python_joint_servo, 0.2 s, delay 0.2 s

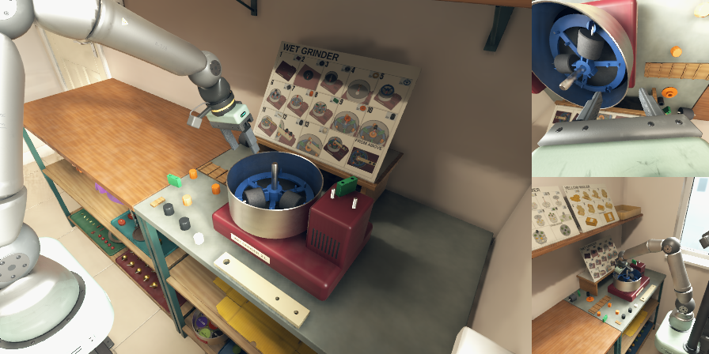R joints -5 17 -9 106 -15 41 5, 572 -66 1065, 28 -22 -93, 0 97 -23, 67. Torso joints 537. Base. Camera 64 -556 1494, 62 50 -60, 63 -78 0
arm.servo_j([-0.096, 0.305, -0.156, 1.849, -0.256, 0.710, 0.091])
arm.gripper.move(0.067)
torso.move(0.537)
base.move(0.000, 0.000, 0.000)

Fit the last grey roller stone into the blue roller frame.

arm.servo_j([-0.134, 0.421, -0.018, 1.696, -0.294, 0.652, -0.174])
